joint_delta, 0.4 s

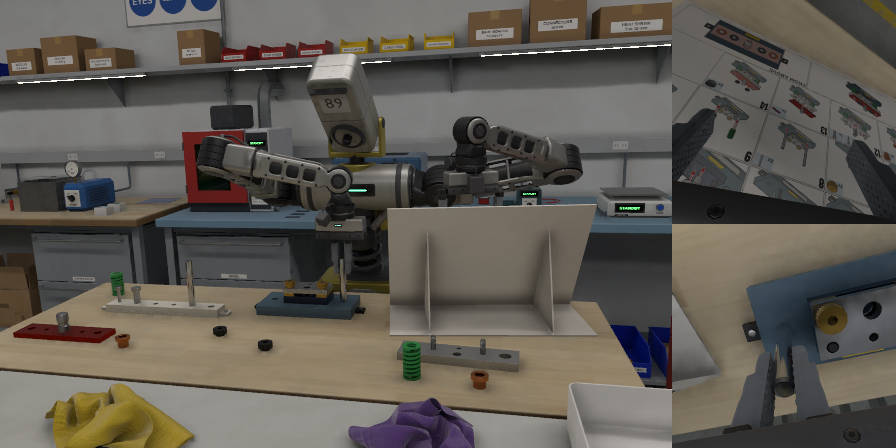R joints 113 13 -100 117 -72 77 100, 294 9 107, 0 0 -100, -1 -100 0, 15. L joints 148 79 -116 131 -61 107 -107, 270 300 207, 0 0 -100, -33 95 0, 110. Torso joints 392. Base. Camera 1576 312 467, -95 -23 -19, -23 97 -4

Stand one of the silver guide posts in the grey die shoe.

R500500501500501501500485 L500500500500501500500500 B500500500
